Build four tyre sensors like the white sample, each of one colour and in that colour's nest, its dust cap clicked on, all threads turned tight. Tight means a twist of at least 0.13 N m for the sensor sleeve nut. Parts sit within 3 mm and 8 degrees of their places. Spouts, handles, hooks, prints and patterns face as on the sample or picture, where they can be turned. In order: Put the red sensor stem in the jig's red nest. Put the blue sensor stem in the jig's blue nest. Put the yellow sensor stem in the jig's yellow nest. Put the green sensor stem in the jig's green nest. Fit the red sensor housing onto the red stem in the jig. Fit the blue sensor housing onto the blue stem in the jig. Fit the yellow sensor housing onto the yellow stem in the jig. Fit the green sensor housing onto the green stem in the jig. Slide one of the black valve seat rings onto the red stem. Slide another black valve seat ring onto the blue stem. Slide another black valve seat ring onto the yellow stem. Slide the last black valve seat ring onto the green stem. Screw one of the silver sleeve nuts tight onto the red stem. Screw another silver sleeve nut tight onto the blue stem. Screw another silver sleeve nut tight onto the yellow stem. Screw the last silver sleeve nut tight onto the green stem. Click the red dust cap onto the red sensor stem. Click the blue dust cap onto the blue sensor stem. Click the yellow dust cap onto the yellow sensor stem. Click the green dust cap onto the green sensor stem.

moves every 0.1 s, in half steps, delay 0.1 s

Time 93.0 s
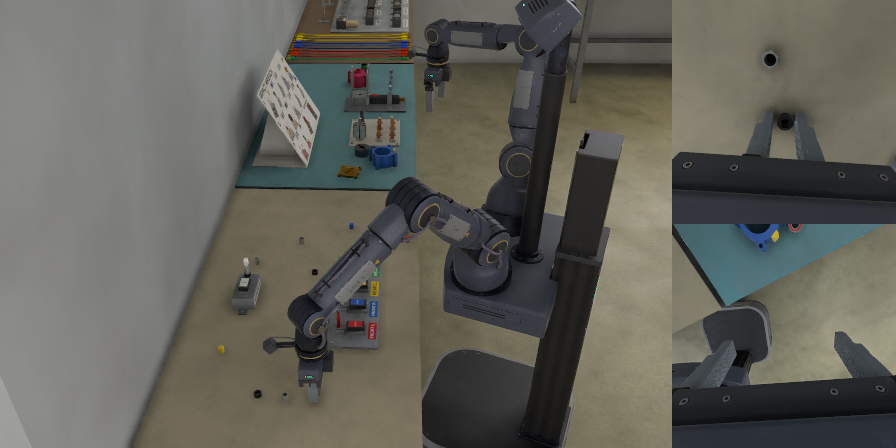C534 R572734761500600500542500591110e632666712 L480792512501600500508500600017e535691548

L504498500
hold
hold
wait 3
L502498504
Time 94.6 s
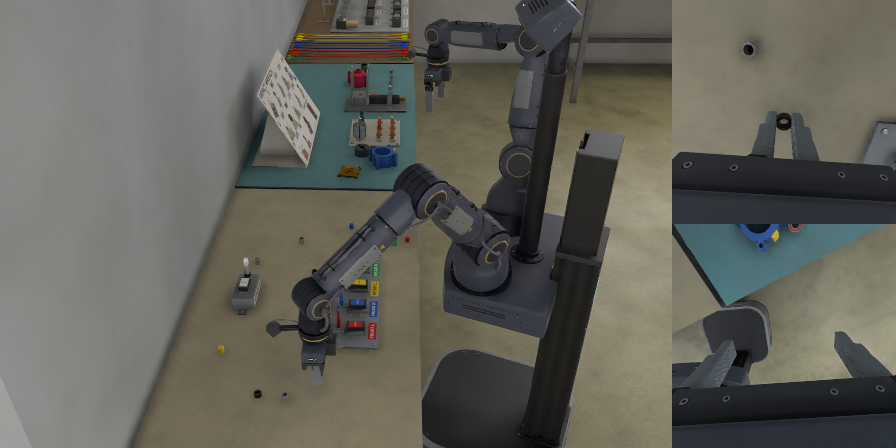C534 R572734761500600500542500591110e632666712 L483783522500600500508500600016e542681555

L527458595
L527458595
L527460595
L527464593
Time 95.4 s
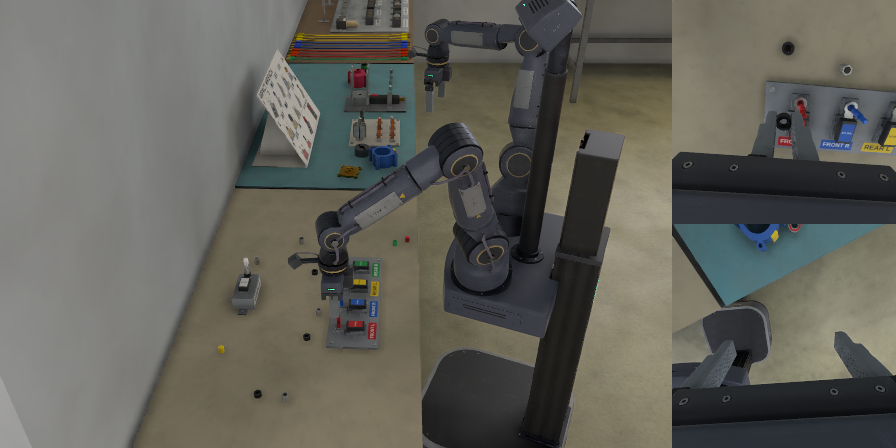C534 R572734761500600500542500591110e632666712 L492771558500600500508500600016e557670565

L507510516
L502504504
hold
hold
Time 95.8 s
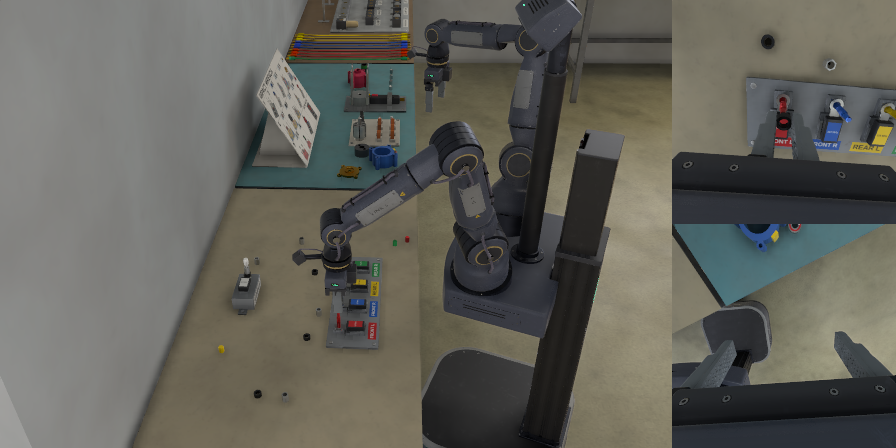C534 R572734761500600500542500591110e632666712 L494773563500600500508500600016e557669566

hold
hold
hold
L502498498
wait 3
L502506498
L502514498
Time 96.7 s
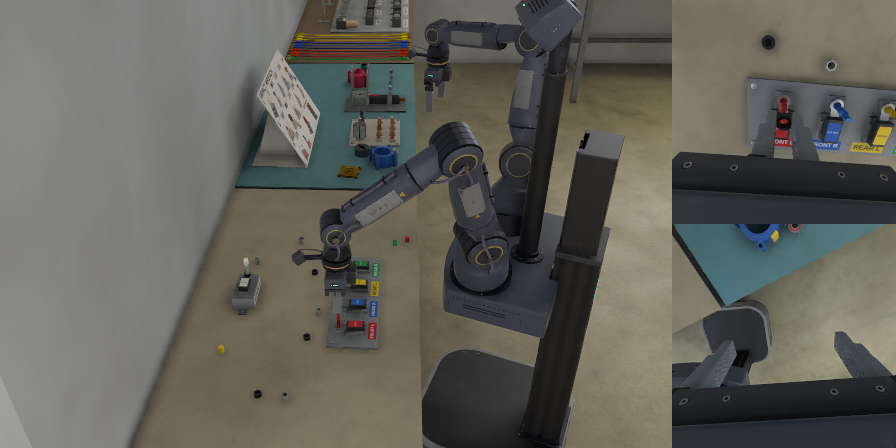C534 R572734761500600500542500591110e632666712 L493773562500600500508500600016e557669566

L502518498
L502516500
L502520500
L502526500
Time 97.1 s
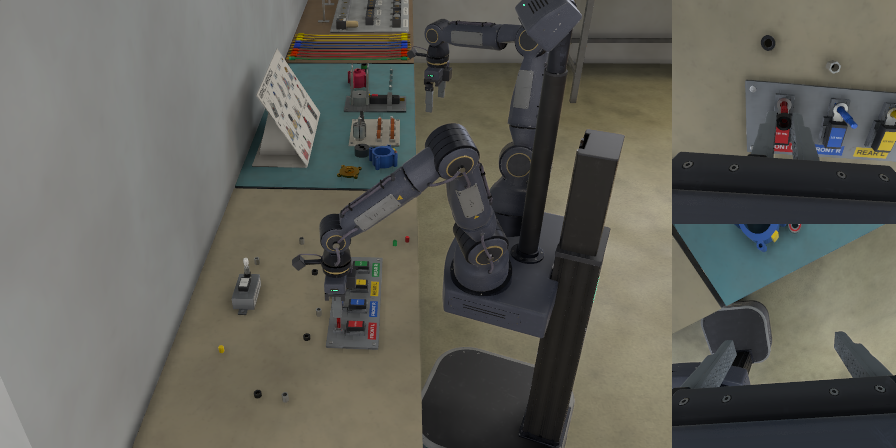C534 R572734761500600500542500591110e632666712 L493778562500600500508500600016e555670565

L502534500
L502536500
L502532500
L502520498
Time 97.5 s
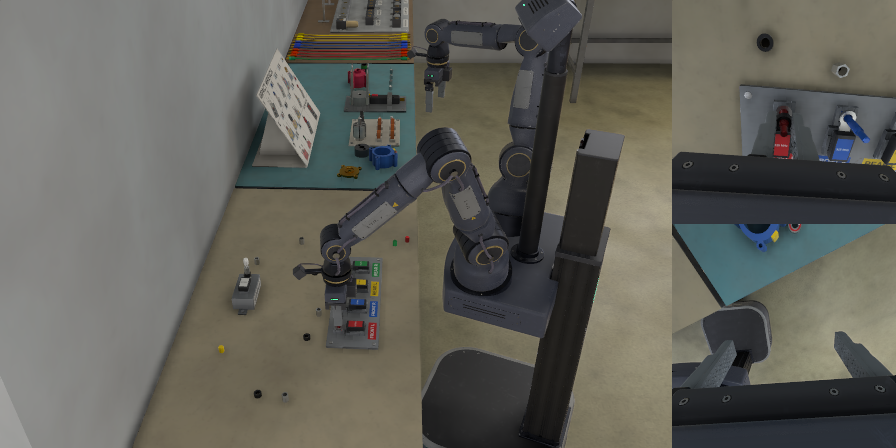C534 R572734761500600500542500591110e632666712 L493785562500600500508500600016e550672564

L502514500
L502510500
L502506500
hold
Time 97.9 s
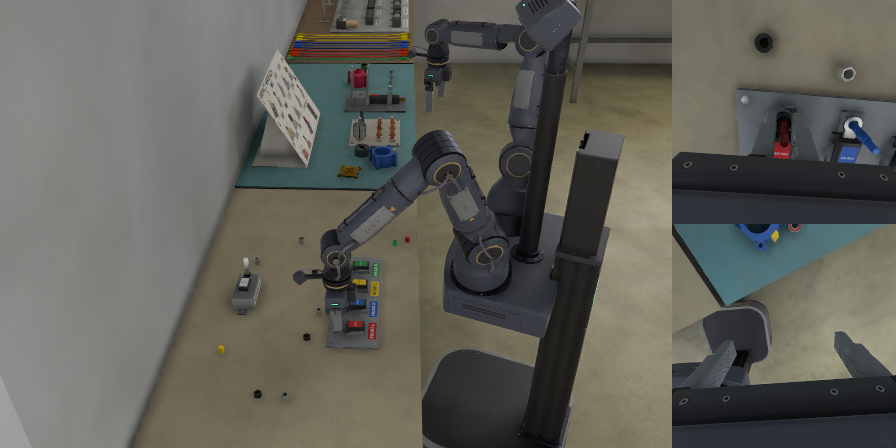C534 R572734761500600500542500591110e633666712 L493787562500600500508500600016e549673564

hold
L502500500500500500511
hold
hold
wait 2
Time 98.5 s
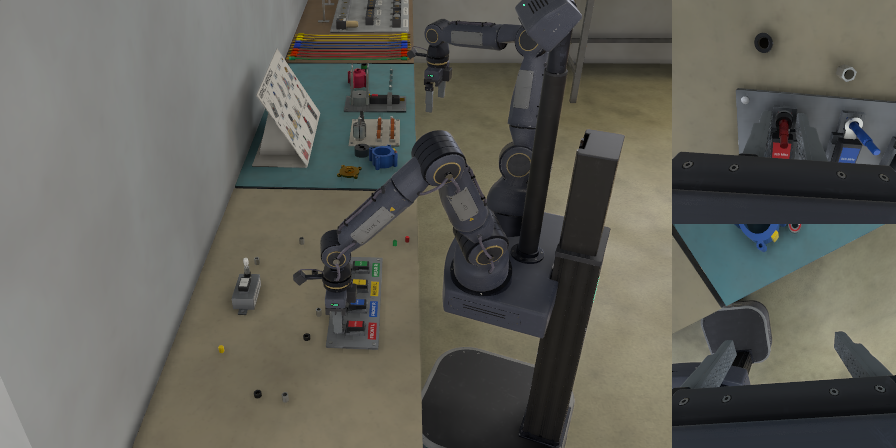C534 R572734761500600500542500591110e632666712 L493788562500600500508500600027e549673564

hold
L502480500
L502460498500500500505
L500432496
L493418490
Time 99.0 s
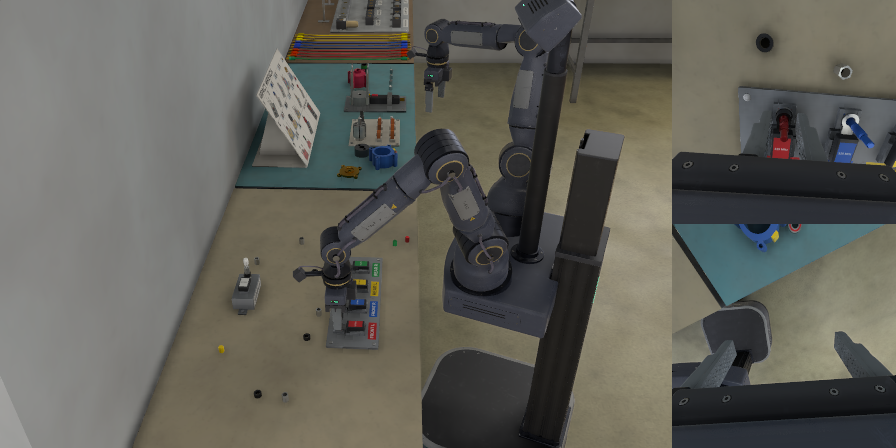C534 R572734761500600500542500591110e632666712 L493784562500600500508500600027e551672565

L474424471
L455448450
L440480431
L432502422
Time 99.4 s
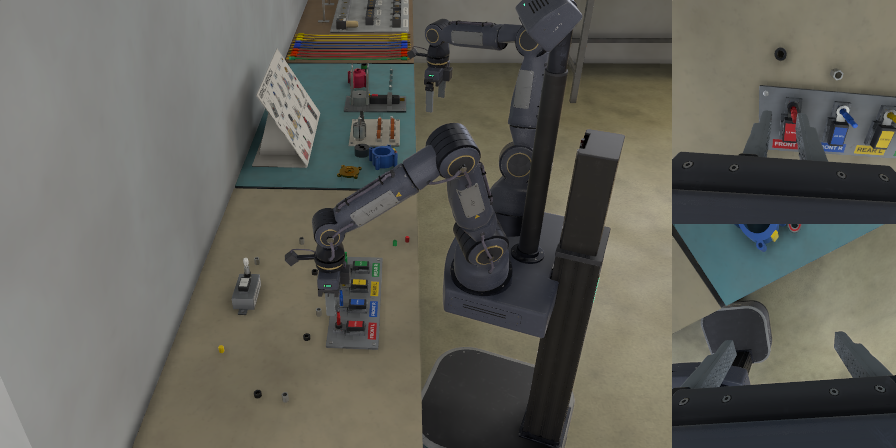C534 R572734761500600500542500591110e632666712 L488770557500600500508500600027e555670565

L427518418e428546470
L427524418
L429526420
L427526420
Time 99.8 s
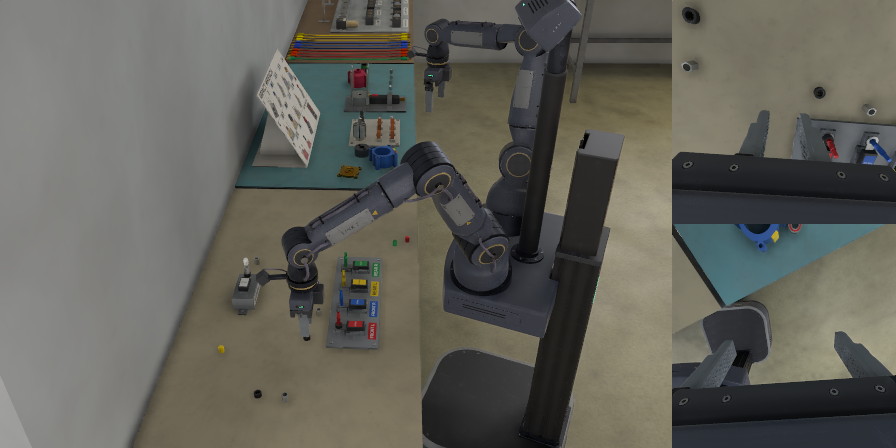C534 R572734761500600500542500591110e633666712 L472773538501600501508499600032e537683558

L428524422
L430524422
L434526426
L438528431
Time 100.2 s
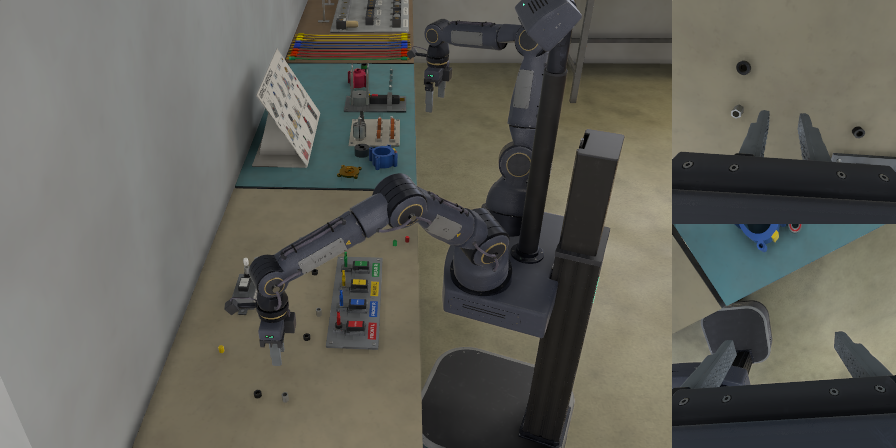C534 R572734761500600500542500591110e633666712 L458777524501600501508499600032e526695554

L455526450
L472520470
L489508487
hold
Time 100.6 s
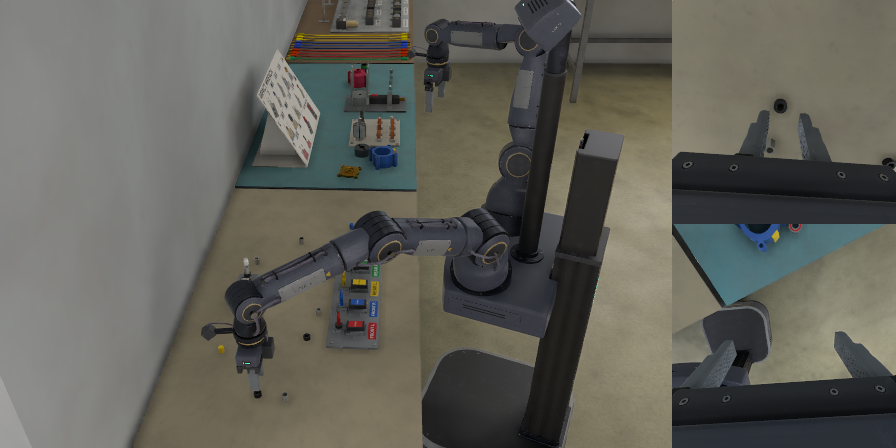C534 R572734761500600500542500591110e633666712 L448783513501600501508499600032e517714550

hold
hold
hold
hold
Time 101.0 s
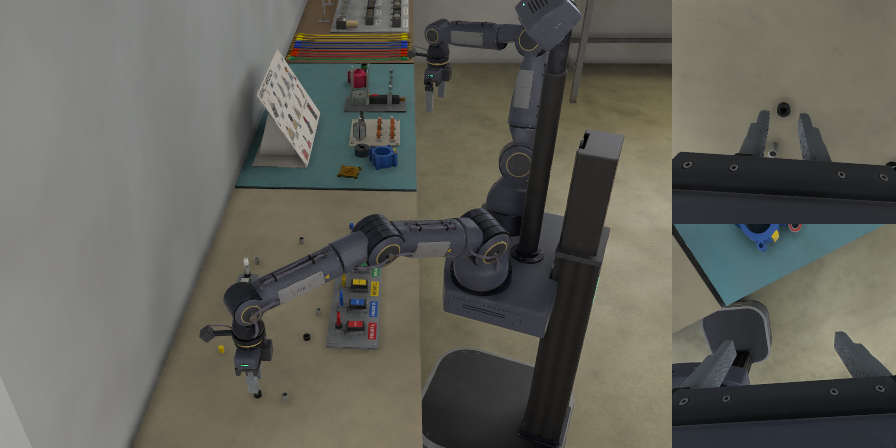C534 R572734761500600500542500591110e633666712 L448784513500600500508500600032e516714549

L502496502
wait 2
L502498502
hold
L502500502
L504508500
L504518500
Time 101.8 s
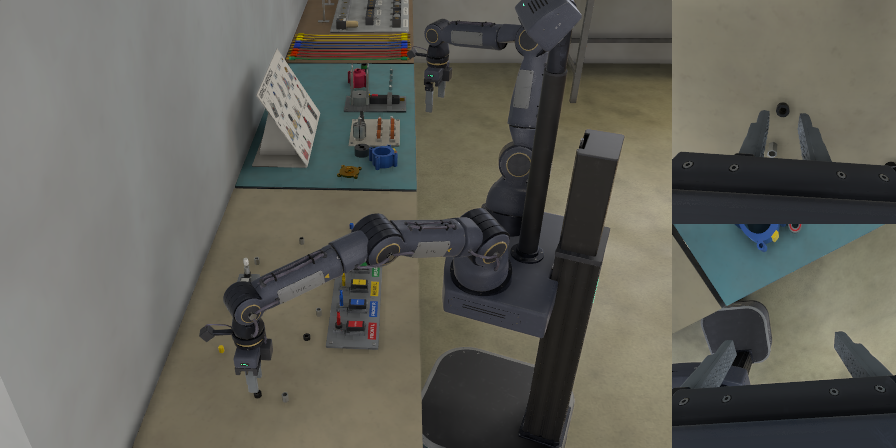C534 R572734761500600500542500591110e633666712 L448784513500600500508500600032e516714550

L504530500
L504534500500500500491
L504528500
L502516500
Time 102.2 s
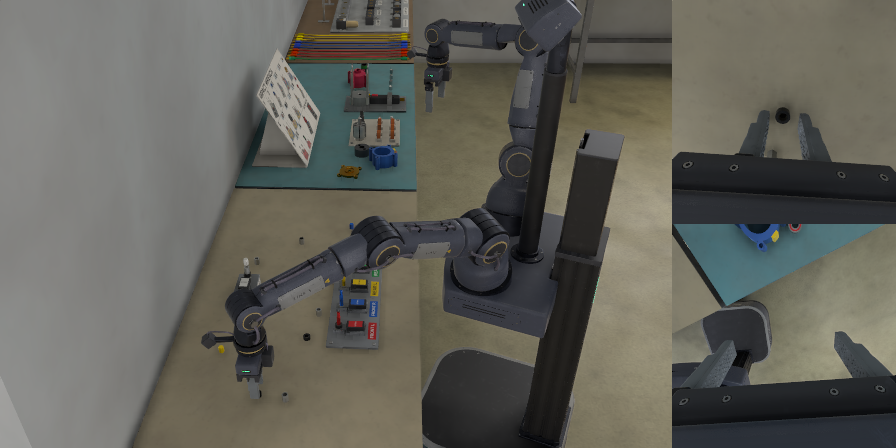C534 R572734761500600500542500591110e633666712 L448789513500600501508499600032e516716549

L502506500
hold
hold
L502498502500500500491
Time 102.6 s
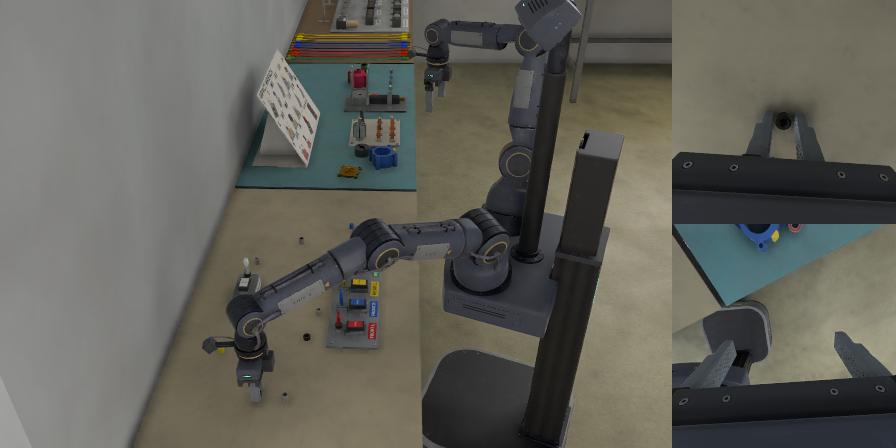C534 R572734761500600500542500591110e633666712 L448792513500600501508499600023e516717549

hold
hold
hold
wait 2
L506482506
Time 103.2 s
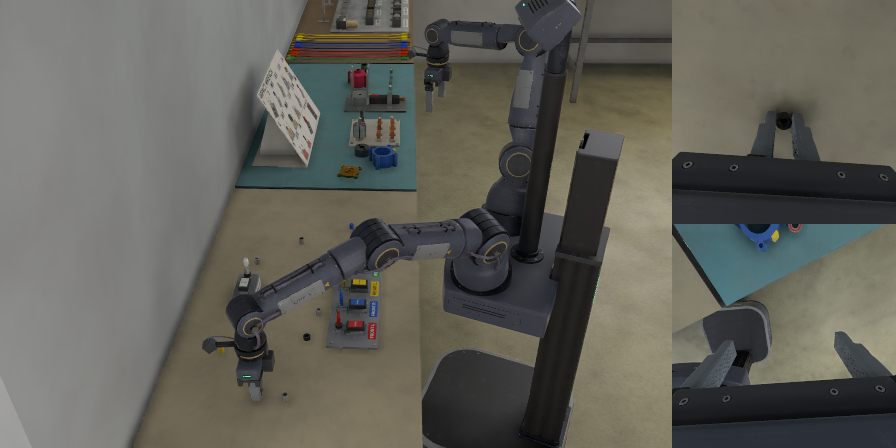C534 R572734761500600500542500591110e633666712 L448792513501600501508499600017e516717549

L513464517
L530454542
L548456567
L561460585
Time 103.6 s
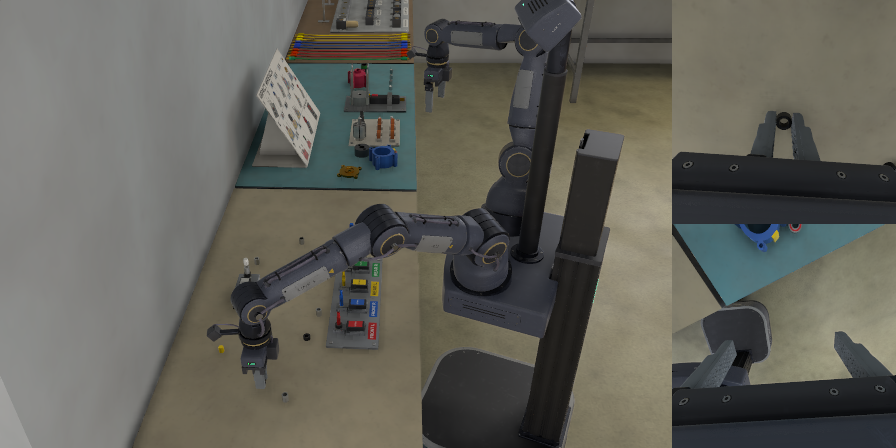C534 R572734761500600500542500591110e633666712 L453785521500600500508500600017e521703552

L565466592
L565472594
L565474594
L565474594
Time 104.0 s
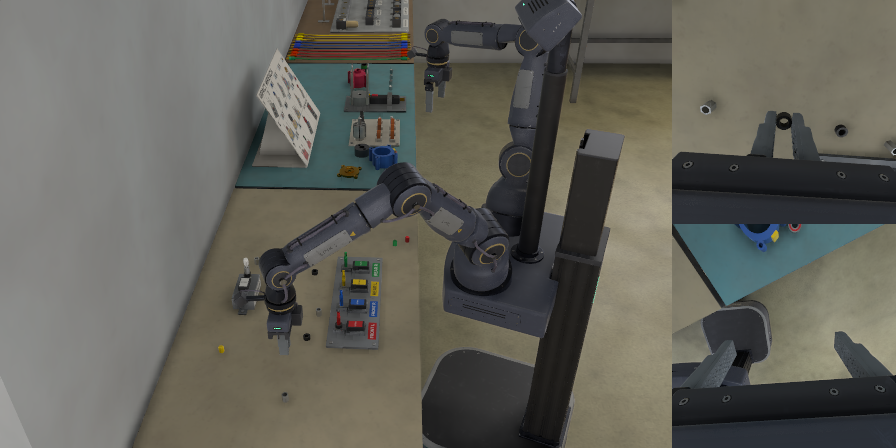C534 R572734761500600500542500591110e633666712 L465779537500600500508500600017e531688558

L568472596
L565472594
L565472592
L565474592
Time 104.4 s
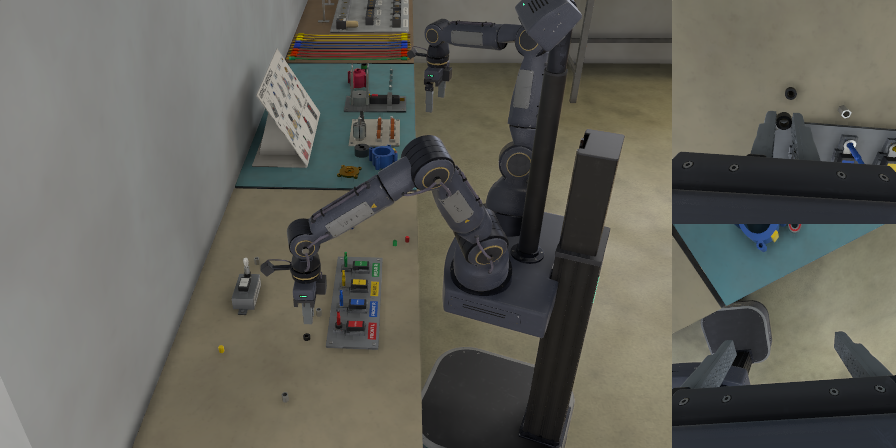C534 R572734761500600500542500591110e633666712 L478774557500600500508500600017e543676564

L565476594
L561488589
L555502581
L541514560
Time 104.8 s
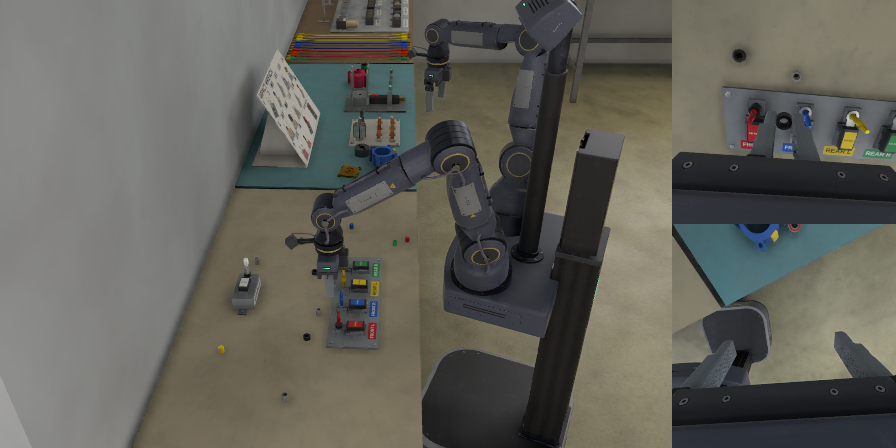C534 R572734761500600500542500591110e632666712 L491770576500600500508500600017e555669567

L526516535
L513512515
hold
L502500500
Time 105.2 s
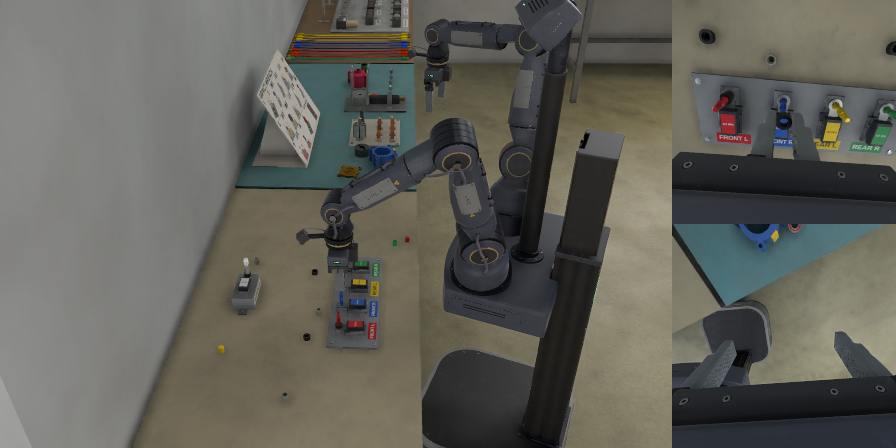C534 R572734761500600500542500591110e632666712 L495773583500600500508500600017e557669568

hold
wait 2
L502500496
hold
hold
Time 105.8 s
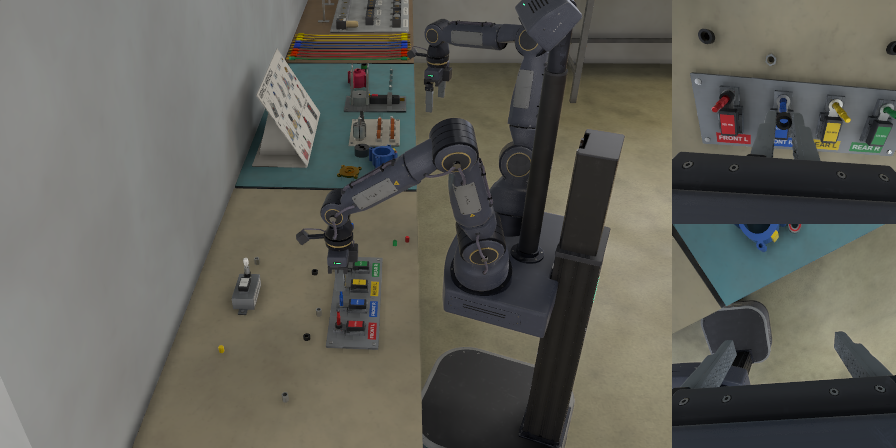C534 R572734761500600500542500591110e632666712 L495773582501600500508500600017e556669568

hold
L502506498
L502512498
L504516498
L502516500
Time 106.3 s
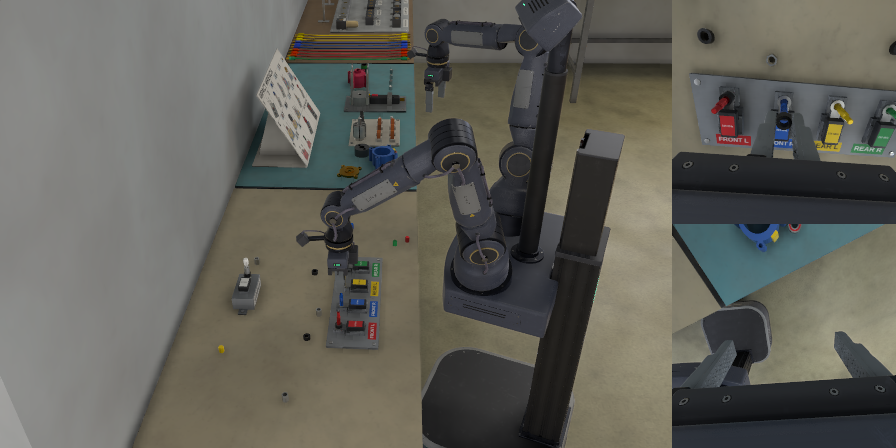C534 R572734761500600500542500591110e632666712 L495775582501600500508500600017e555669568

L502522500
L502526500
L502534500
L502536500
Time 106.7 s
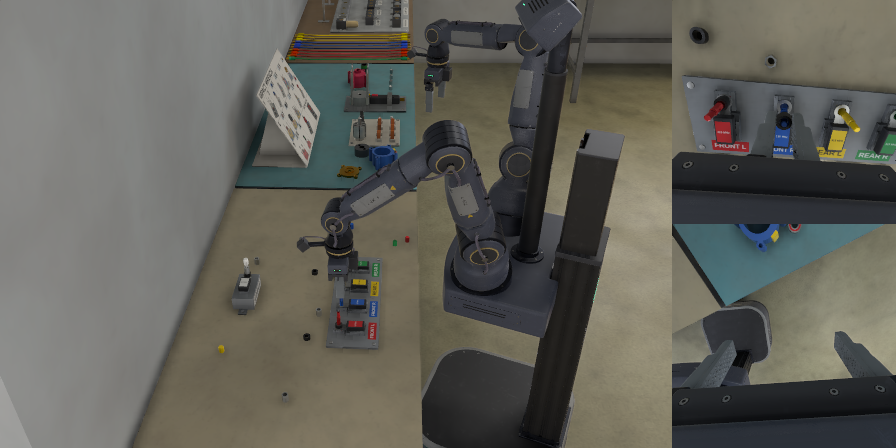C534 R572734761500600500542500591110e632666712 L495779582501600500508500600017e553670568

L502530500
L502520498e488510493
L502514498
L502512498
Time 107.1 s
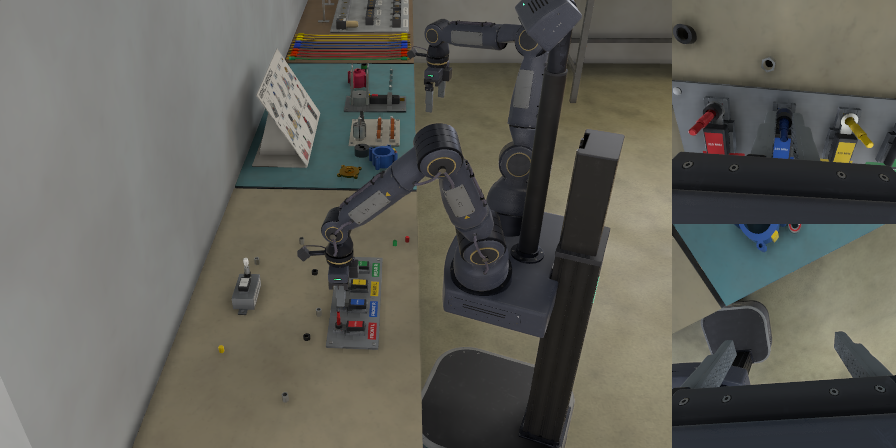C534 R572734761500600500542500591110e633666712 L495786582501600500508500600017e548672567

hold
L502502500
hold
hold
L502500500500500500510
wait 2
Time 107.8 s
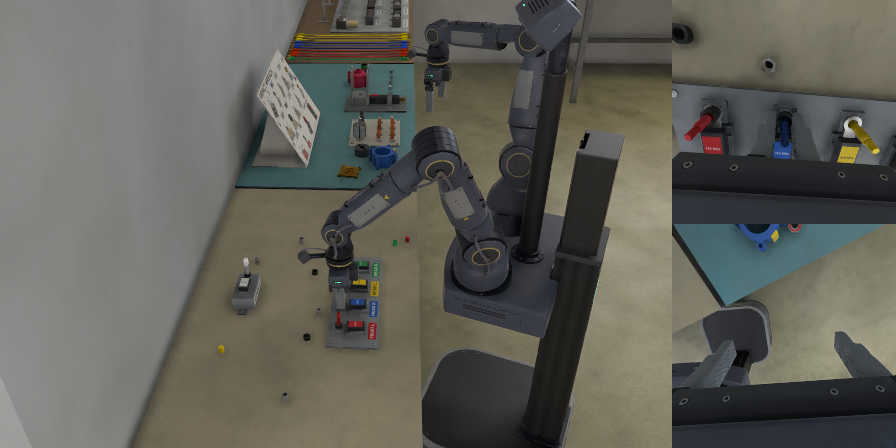C534 R572734761500600500542500591110e632666712 L495787582501600500508500600017e548673567

hold
hold
hold
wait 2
L502480500
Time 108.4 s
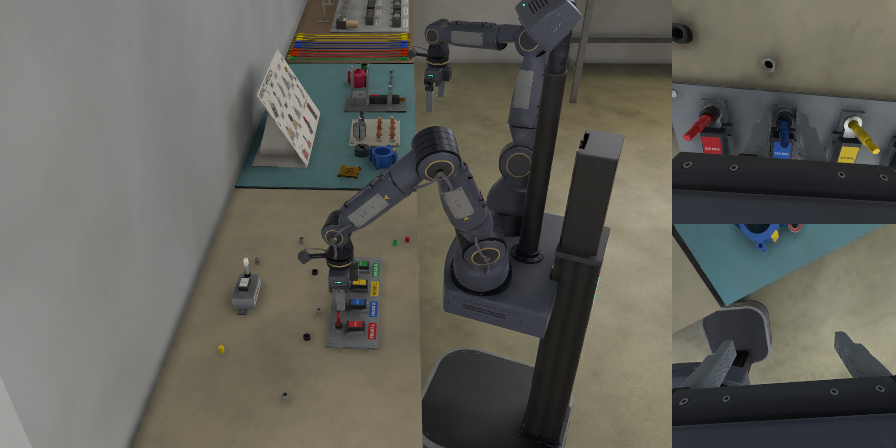C534 R572734761500600500542500591110e633666712 L495787582501600500508500600027e548673568

L500458500500500500505
L498428496
L491414486
L472426464
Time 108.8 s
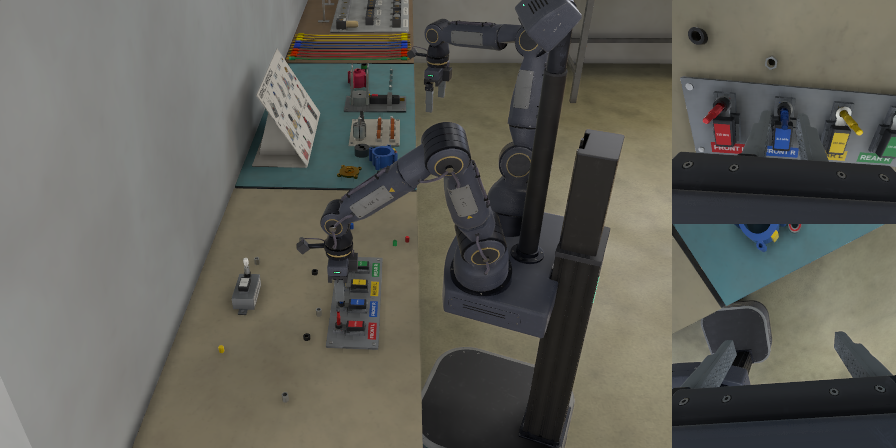C534 R572734761500600500542500591110e633666712 L495777582501600500508500600032e553670568

L453456443
L438500427
L436534423
L440554427
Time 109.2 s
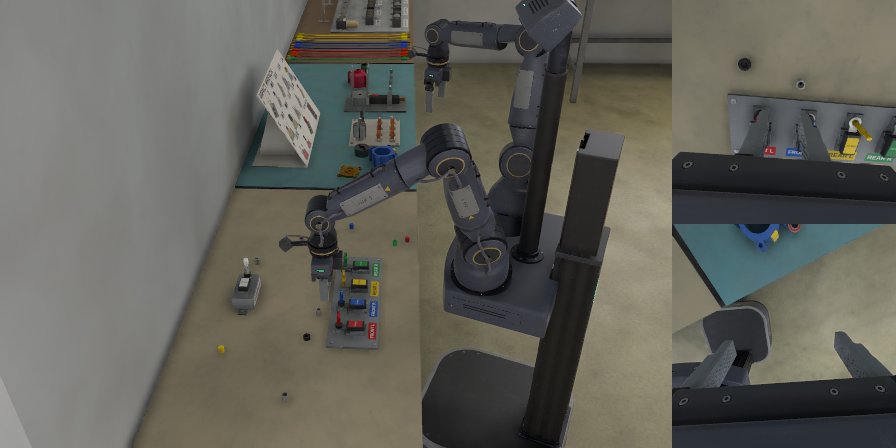C534 R572734761500600500542500591110e632666712 L484772570501600501508499600032e552671567

L446556435
L461548452498500502500
L478532471
L491516488
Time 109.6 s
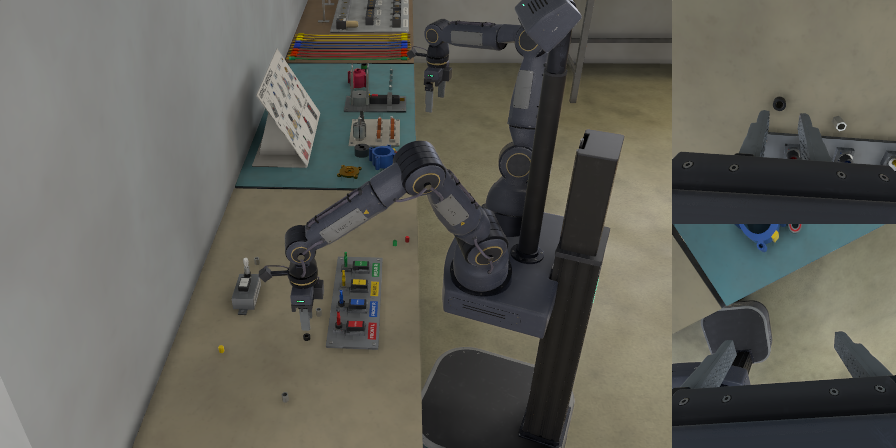C534 R572734761500600500542500591110e633666712 L474783558501600500508500600032e538680564

hold
hold
hold
hold
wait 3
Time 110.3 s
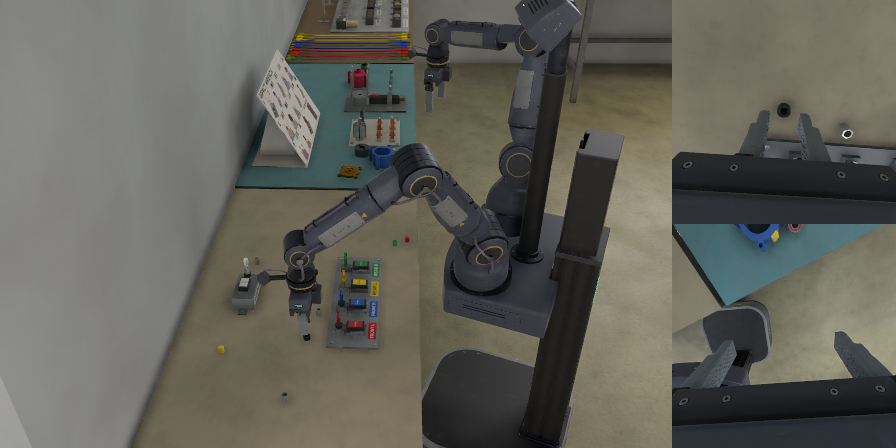C534 R572734761500600500542500591110e633666712 L473784557500600500508500600032e537680563

L504508502
L506520502
L506530500
L504534498500500500491
L502528500
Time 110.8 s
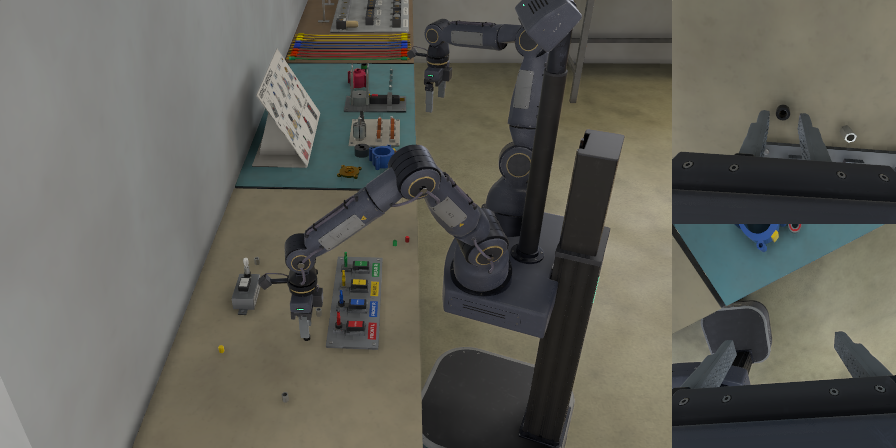C534 R572734761500600500542500591110e633666712 L474788557500600500508500600032e535682563

L502518500
L502508500
hold
hold
